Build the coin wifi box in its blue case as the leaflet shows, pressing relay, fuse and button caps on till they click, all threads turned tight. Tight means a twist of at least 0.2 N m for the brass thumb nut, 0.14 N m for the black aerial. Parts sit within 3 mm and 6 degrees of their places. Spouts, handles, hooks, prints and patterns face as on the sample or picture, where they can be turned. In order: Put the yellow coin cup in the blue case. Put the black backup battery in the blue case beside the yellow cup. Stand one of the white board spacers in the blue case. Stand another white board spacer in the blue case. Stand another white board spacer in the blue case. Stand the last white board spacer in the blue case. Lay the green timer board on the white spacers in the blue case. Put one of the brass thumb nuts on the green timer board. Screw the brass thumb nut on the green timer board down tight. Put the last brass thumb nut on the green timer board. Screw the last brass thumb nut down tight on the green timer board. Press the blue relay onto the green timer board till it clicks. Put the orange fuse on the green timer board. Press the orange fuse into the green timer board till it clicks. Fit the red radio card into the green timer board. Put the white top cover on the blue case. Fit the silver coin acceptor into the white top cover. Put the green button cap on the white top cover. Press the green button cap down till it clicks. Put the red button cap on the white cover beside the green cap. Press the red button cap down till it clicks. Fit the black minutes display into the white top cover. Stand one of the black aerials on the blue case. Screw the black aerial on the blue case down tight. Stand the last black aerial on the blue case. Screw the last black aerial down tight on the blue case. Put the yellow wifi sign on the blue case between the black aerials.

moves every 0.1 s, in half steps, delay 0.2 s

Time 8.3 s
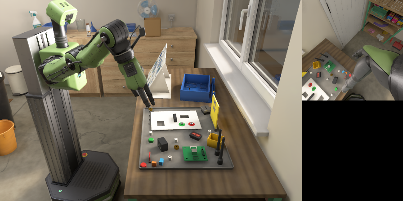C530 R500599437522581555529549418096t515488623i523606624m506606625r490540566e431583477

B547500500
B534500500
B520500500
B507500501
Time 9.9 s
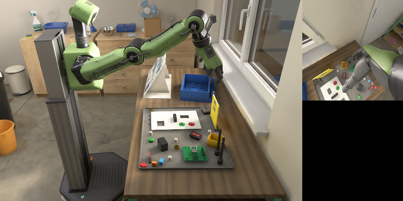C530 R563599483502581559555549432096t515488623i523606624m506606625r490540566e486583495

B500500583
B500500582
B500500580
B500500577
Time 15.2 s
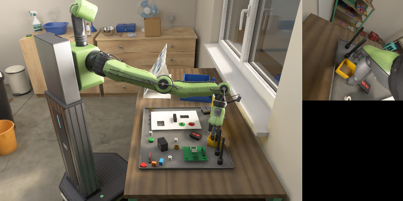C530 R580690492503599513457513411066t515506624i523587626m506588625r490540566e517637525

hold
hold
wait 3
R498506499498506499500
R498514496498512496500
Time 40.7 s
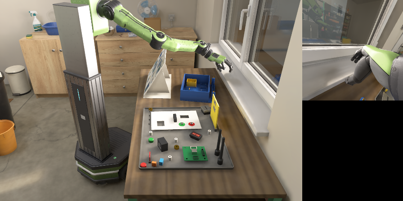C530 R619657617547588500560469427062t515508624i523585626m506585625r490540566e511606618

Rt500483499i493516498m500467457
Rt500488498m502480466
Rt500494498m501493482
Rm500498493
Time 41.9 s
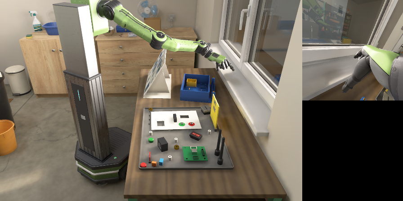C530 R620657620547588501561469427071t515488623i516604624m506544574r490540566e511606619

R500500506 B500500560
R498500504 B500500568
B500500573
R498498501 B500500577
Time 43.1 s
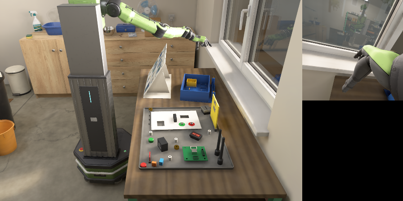C530 R606657742539589525590469470071t515488623i516604624m506544574r490540566e514607683

R503500495 B494500503
B483500499
B468500499
B455500499
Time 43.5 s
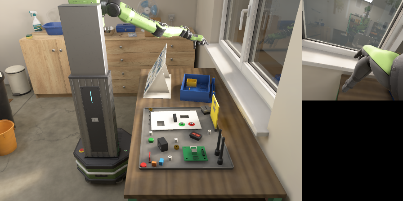C530 R603657748538589526591468474071t515488623i516604624m506544574r490540566e513607688

B445500499
R498496494 B439500499
B437500499
B439500500
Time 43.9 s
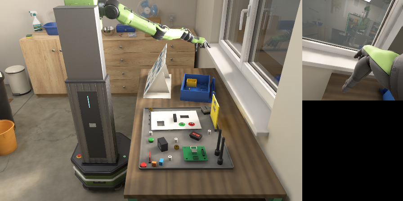C530 R603657727538589526591468473071t515488623i516604624m506544574r490540566e512607671

B445500500
B454500500
B466500499
B481500500
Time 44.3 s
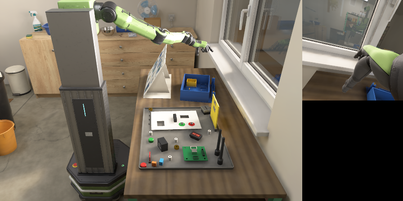C530 R602656702538588527591468473071t515488623i516604624m506544574r490540566e512607645

B494500499
B500500494
B501500486
B500500478
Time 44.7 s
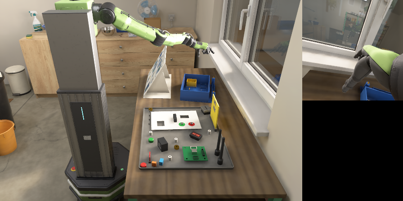C530 R602657694539588526591468473071t515488623i516604624m506544574r490540566e511607635

R502498491 B500500470
R500498494500502500500 B500500463
R499500498 B500500456
R501500502 B500500449
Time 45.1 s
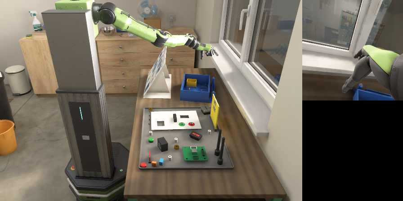C530 R608657680540588523589468467071t515488623i516604624m506544574r490540566e513606629

B500500443
R500500496 B500500437
B500500433
B500500428
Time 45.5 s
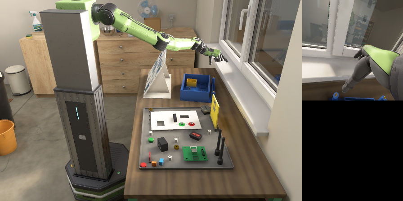C530 R617657646543589517582468453071t515488623i516604624m506544574r490540566e515606612

B500500423
B500500420
R499498498 B500500418
B500500415
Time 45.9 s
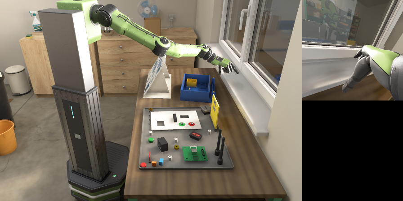C530 R621657598546589507570468436071t515488623i516604624m506544574r490540566e514606587

R499498499 B500500413
B500500413
B500500414
B500500414
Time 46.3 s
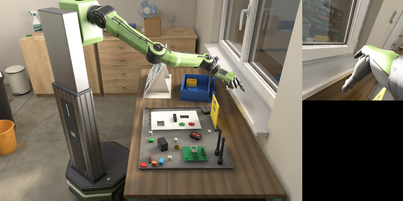C530 R613657542546589495552468421071t515488623i516604624m506544574r490540566e506606558

B500500414
B500500417
B500500420
B500500424
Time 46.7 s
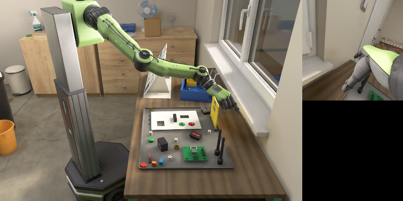C530 R590657490544589484531468410071t515488623i516604624m506544574r490540566e491606532

R499498502 B500500428
B500500433
B500500438
R500498502 B500500444
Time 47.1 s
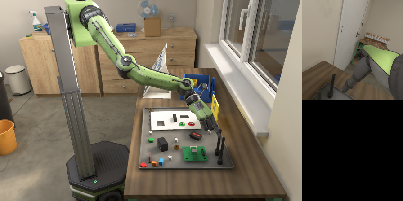C530 R561657451539589475511468406071t515488623i516604624m506544574r490540566e473606513

B500500451
R502498504 B500500458
B500500464
B500500472
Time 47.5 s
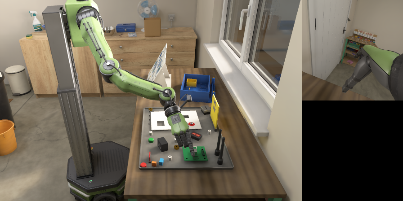C530 R535657426535589469496468405071t515488623i516604624m506544574r490540566e456606501

R500500502500500500500 B500500479
B500500487
R502498502
R502498502
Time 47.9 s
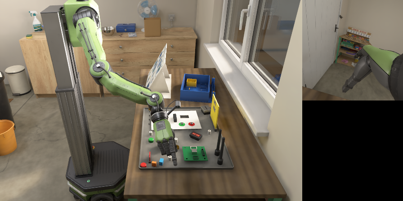C530 R521657417532589467489469406071t515488623i516604624m506544574r490540566e447606496

hold
hold
hold
hold
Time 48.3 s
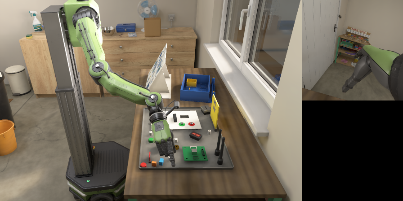C530 R520657416532589467488469406071t515488623i516604624m506544574r490540566e446607496

R503488492494492503500t500508501i500492501
R505476484490484503500t500512501i500488501
R506470479486480503500t500512501i500488501
R506470479486478503500t500511500
R508464479484476505500t500506500i500499499
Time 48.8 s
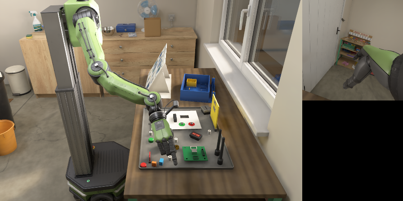C530 R521654414533587465496464407056t515497624i515593627m506544574r490540566e445605495

R508462481483474508500t500505500i500498499
R511458483481470508500i500497499
R511456485481468508500t500507500i500495500m500500499
R513456489481470508500t500501500i499499500m501500500
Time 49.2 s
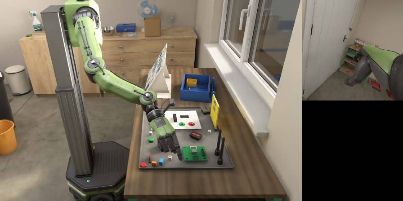C530 R523646409536585461514454412046t515505624i516589625m506544574r490540566e443602492

R513456493481470508500t500499500m500500501
R514458495481470508500m500500501
R514458499481468508500
R512460503481470510500
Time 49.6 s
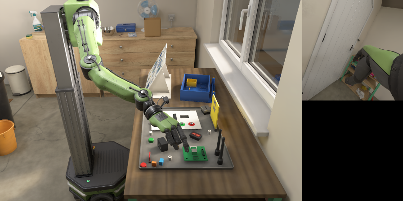C530 R526637407540581458536444425043t515507624i515587625m506544575r490540566e439597488

R512460505481470510500
R515462509481470510500
R515466511481470510500
R513466515481470510500
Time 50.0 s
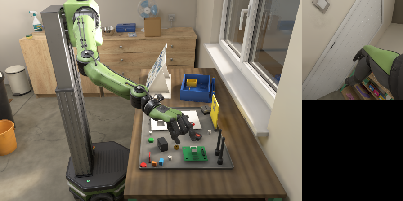C530 R529629408544578456554438444044t515506624i515587625m506544575r490540566e437591486

R512468517481470510500
R514466519481468510500
R512470523481470510500
R512472525481470510500
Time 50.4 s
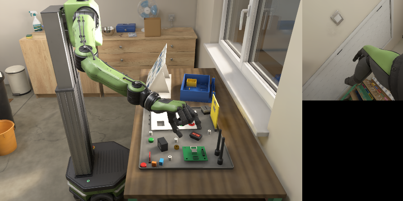C530 R532622411548575455569436467044t515506624i515587625m506544575r490540566e436586484

R510474527481470510500
R509476529483468510500
R509476531483468512500
R507478534483470512500
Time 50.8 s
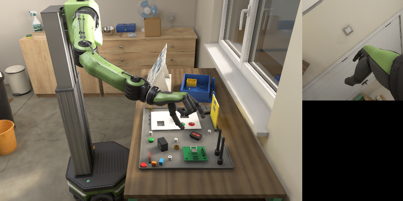C530 R534616416553573456578438492044t515506624i515587625m506544575r490540566e436581483

R507478535483468510500
R507482537483468510500
R505484538483468510500
R504484540485468509500
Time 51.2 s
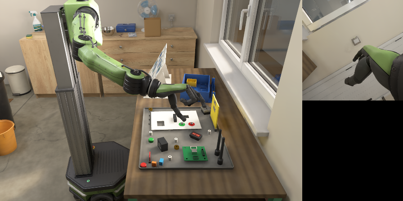C530 R536611423557571460582445519044t515506624i515587625m506544575r490540566e436575482

R502486540485468509500
R500486542485468511500
R500490544485466511500
R498490544485466509500
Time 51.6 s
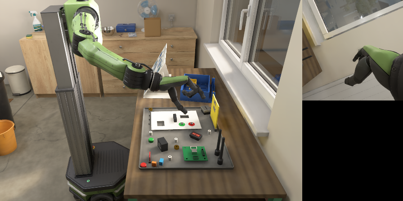C530 R537608431561571465578455543044t515506624i515587625m506544575r490540566e437570482

R496492545487466509500
R494492545487466509500
R492494545489466509500
R492496545489466509500
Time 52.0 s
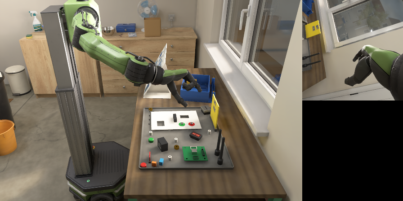C530 R537607441563572472567466566044t515506624i515587625m506544575r490540566e439564482

R490496547489466511500
R488496547491466511500
R486496547491466511500
R484498546491464509500
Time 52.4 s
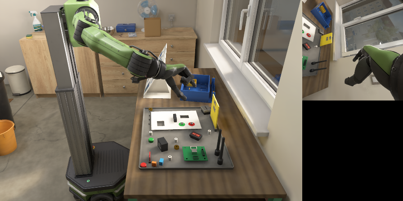C530 R535606450564575482551477583044t515506624i515587625m506544575r490540566e441560483

R482498546493464509500
R480500546495464510500
R480500546495464510500
R478502546495464510500
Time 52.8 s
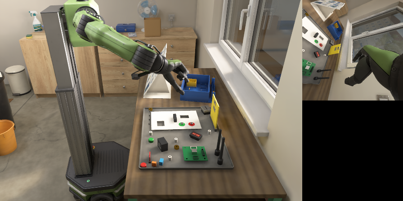C530 R532606460562578493530485594044t515506624i515587625m506544575r490540566e444556484

R476502544497464510500
R474500545499464510500
R474500543499464510500
R472502543499464510500
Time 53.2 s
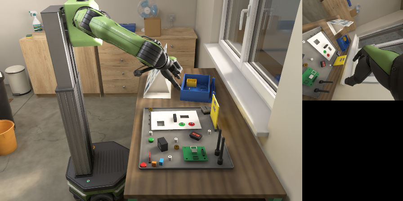C530 R527606470556582506505489599044t515506624i515587625m506544575r490540566e448552486

R472504541501464510500
R470504541503464512500
R469506537503466512500
R471508533503470510500
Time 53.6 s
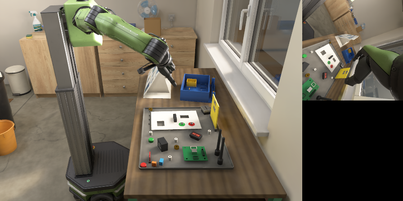C530 R521607479547586520480489597044t515506624i515587625m506544575r490540566e453549488

R474512528505474508500
R478518522505480506500
R483522514502486504500
R491516507
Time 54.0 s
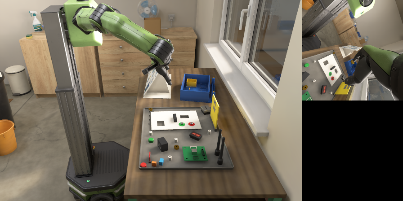C530 R515609486536588531461484591044t515506624i515587625m506544575r490540566e457549491

R496506502500498502500
hold
hold
hold
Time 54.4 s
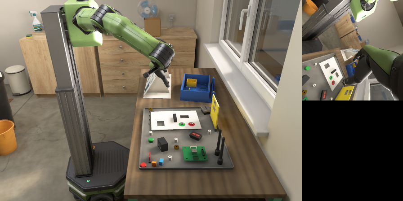C530 R513612487533588533457483589044t515506624i515587625m506544575r490540566e458549491

R500504500
R500512500e500512500
R500520500e500522500
R502528500e500530500
R502534500e500534500
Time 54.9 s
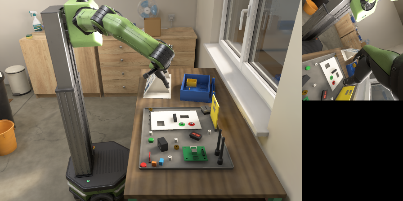C530 R513614487533588533457483589044t515506624i515587625m506544575r490540566e458550491

R500542502e500542500
R500548502e500546500
R500556500e500548500
R500556500e500548500
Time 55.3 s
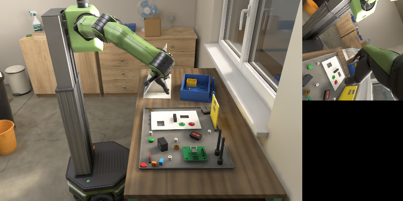C530 R513622487533588533457483589044t515506624i515587625m506544575r490540566e458558491

R500552500e500548500
R500546500e500546500
R500546500e500546500
R502546500e500546500
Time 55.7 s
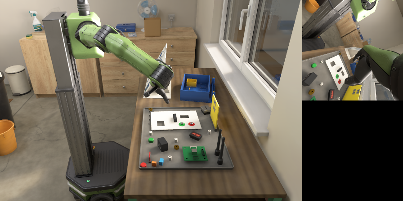C530 R513633487533588533457483589044t515506624i515587625m506544575r490540566e458568491

R502546500e500546500
R502546500e500546500
R500546500e500546500
R500548500e500546500
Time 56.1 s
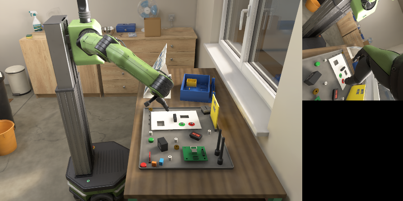C530 R513643487533588533457483589044t515506624i515587625m506544575r490540566e458578491

R500548500e500546500
R502548500e500546500
R502546500e500546500
R502546500e500546500
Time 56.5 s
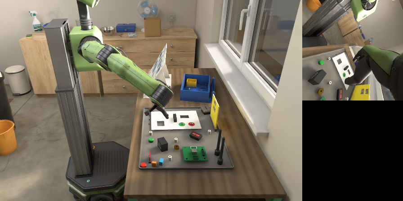C530 R513653487533588533457483589044t515506624i515587625m506544575r490540566e458588491

R500546500e500546500
R500546500e500546500
R500548500e500546500
R502548500e500546500
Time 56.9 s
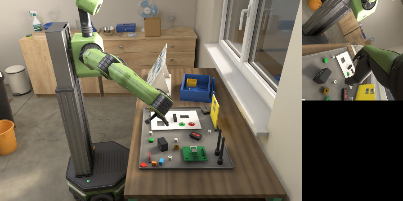C530 R513663487533588533457483589044t515506624i515587625m506544575r490540566e458598491

R502548500e500546500
R500546500e500546500
R500546500e500546500
R500546500e500546500
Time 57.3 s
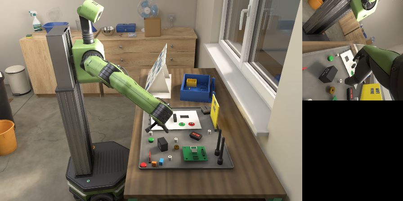C530 R513673487533588532457484589044t515506624i515587625m506544575r490540566e458608491

R502546500e500546500
R502544500e500544500
R502538500e500544500
R500530500e500538500
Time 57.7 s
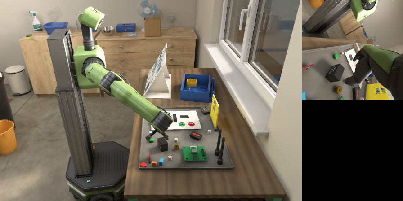C530 R513683487533588533457483589044t515506624i515587625m506544575r490540566e458618491

R500522500e500526500
R500514500e500514500
hold
hold
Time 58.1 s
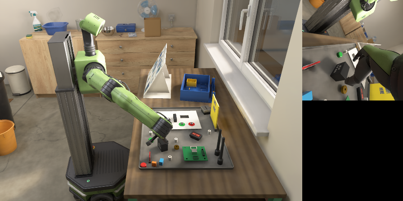C530 R513689487533588533457483589044t515506624i515587625m506544575r490540566e458626491

hold
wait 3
R498512498500502500500
R496524498498502500500
R496532498498502498500
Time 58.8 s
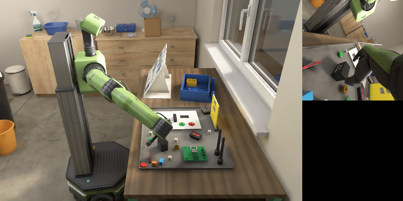C530 R513689487533588533457483589044t515506624i515587625m506544575r490540566e458627491

R498530500498502498500
R498524500498502498500
R500518500t500504500i500495500
R500510500t500505500i500494500
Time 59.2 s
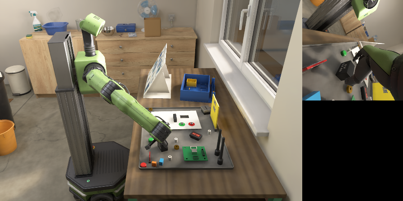C530 R512695487534589531458484590044t515506624i515587625m506544575r490540566e457629490

Ri500494500
Rt500504500i500494500
Rt500504500i500495500
R500500500500500500500i501500500
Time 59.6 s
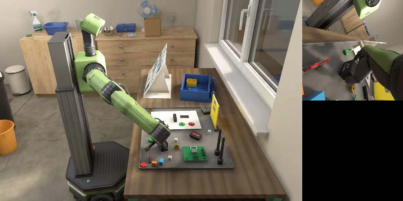C530 R512697486535589530459485590037t515510624i515582625m506544575r490540566e457629490

Rt501511499i502488499m500500498r500500499
Rt502524496i503475495m500500497r500500497
Rt503535492i504464490m500500497
R502496502m500500497r500500497
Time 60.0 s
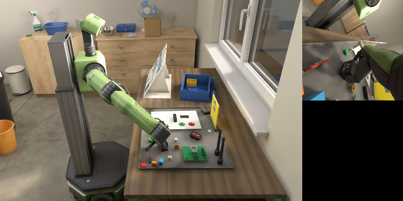C530 R512697486535589530459486590033t515513624i516579625m506544574r490540565e457629490

R504480502t503537490i504464488m500500497r500500497
R510458501502502502500i503465489m500500497
R518434500502508500500m500500497r500500497
R526420502502514500500
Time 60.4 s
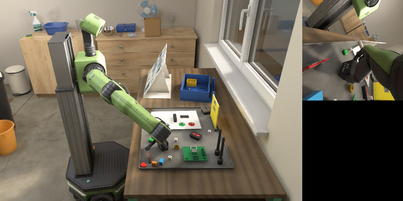C530 R513695486535589531459485590032t515513625i518577625m506544570r490540561e457629490

R535418505500522500500m500500497r500501497
R543422504498530502500
R547440504496534504500m500500497r500501498
R547460504496534504500
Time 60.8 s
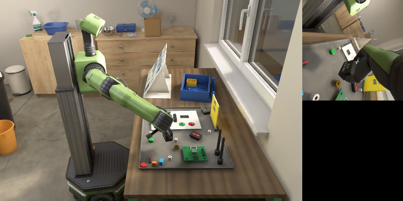C530 R519679487538589527470484594032t516513625i514577625m506544566r490541558e456624491

R542478502496532504500
R536486501496528502500m500501498r500501499
R528492501498522502500
R520494502498516500500
